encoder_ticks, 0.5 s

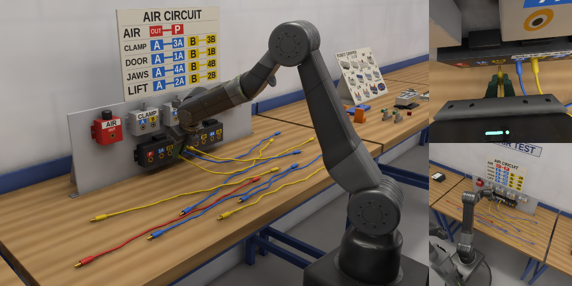R joints -22 38 79 -14 36 25, 689 150 70, 50 5 -87, 10 -99 0, 12. Torso joints 353. Base. Camera -362 846 555, 73 -59 -34, -64 -77 -1
1799,2478,2941,1888,2452,2338,12,353,0,0,2048

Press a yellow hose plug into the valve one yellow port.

1806,2497,2902,1909,2477,2315,0,353,0,0,2048
